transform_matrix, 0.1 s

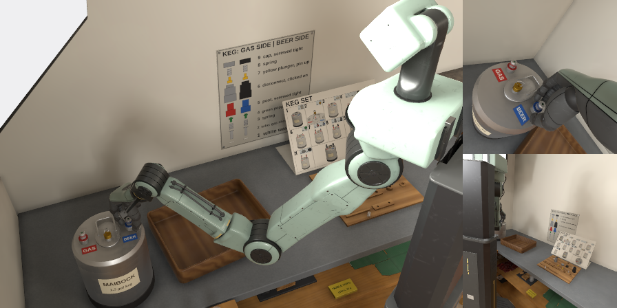R 665 265 1028, 0 -1 -100, 100 -2 0, 29, tips 19 31 149, 31 79 149, 8 79 150, -14 51 70. Base. Camera -234 819 2115, 51 -58 -64, -76 -64 -3
matrix: 0.021 1.000 -0.003 0.665 1.000 -0.021 -0.007 0.265 -0.007 -0.003 -1.000 1.028; gripper: 0.029; thumb: 0.019 0.031 0.149; index: 0.031 0.079 0.149; middle: 0.008 0.079 0.150; ring: -0.014 0.051 0.070
base: 0.000 0.000 0.000

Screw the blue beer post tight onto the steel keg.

matrix: -0.323 0.946 -0.001 0.667 0.946 0.323 0.001 0.265 0.002 -0.001 -1.000 1.028; thumb: 0.020 0.031 0.149; index: 0.031 0.080 0.149; middle: 0.008 0.081 0.150; ring: -0.014 0.050 0.076
